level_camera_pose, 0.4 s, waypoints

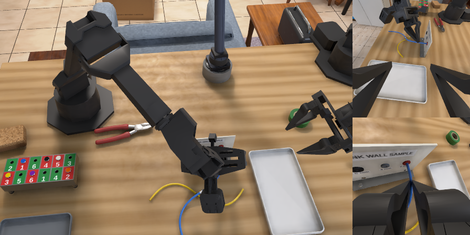R 119 695 414, 37 80 48, 93 -35 -13, 3. L 286 607 419, -74 66 -12, -17 -1 99, 66. Camera 764, 0 78 62, 100 0 0
R530674354537580548593465487003 L571652355426566488483499599066

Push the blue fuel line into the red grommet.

R530673357536580547593465488000
